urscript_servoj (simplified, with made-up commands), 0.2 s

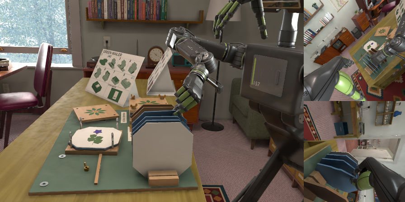R joints 107 21 -104 108 43 -53 23, 545 37 198, 70 -19 -69, 30 95 4, 0, tips 15 40 124, 18 54 125, 7 44 70, -10 40 62, -21 39 56. L joints 114 41 -56 82 96 -105 14, 461 203 459, 0 0 -100, -83 56 0, 96, tips 15 12 123, 21 -106 124, 4 -106 125, -13 -107 122, -28 -104 102. Torso joints 396. Base. Camera 998 764 508, -43 -85 -31, -90 44 2
right: servoj([1.8654, 0.3604, -1.8174, 1.8776, 0.7567, -0.9273, 0.4033])
right: rq_move(255)
right: set_thumb([0.015, 0.040, 0.124])
right: set_index([0.018, 0.054, 0.125])
right: set_middle([0.007, 0.044, 0.070])
right: set_ring([-0.010, 0.040, 0.062])
right: set_little([-0.021, 0.039, 0.056])
left: servoj([1.9959, 0.7153, -0.9778, 1.4391, 1.6684, -1.8320, 0.2511])
left: rq_move(0)
left: set_thumb([0.015, 0.012, 0.123])
left: set_index([0.021, -0.106, 0.124])
left: set_middle([0.004, -0.106, 0.125])
left: set_ring([-0.013, -0.107, 0.122])
left: set_little([-0.028, -0.104, 0.102])
set_torso([0.396])
set_base([0.000, 0.000, 0.0000])

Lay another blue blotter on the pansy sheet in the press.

right: servoj([1.9243, 0.3645, -1.7980, 1.8632, 0.8087, -0.9351, 0.3474])
right: set_thumb([0.018, 0.062, 0.113])
right: set_index([0.020, 0.031, 0.114])
right: set_middle([0.007, 0.044, 0.067])
right: set_ring([-0.010, 0.040, 0.059])
right: set_little([-0.020, 0.040, 0.054])
left: servoj([1.9953, 0.7160, -0.9776, 1.4408, 1.6686, -1.8316, 0.2518])
set_base([0.000, 0.000, 0.0002])
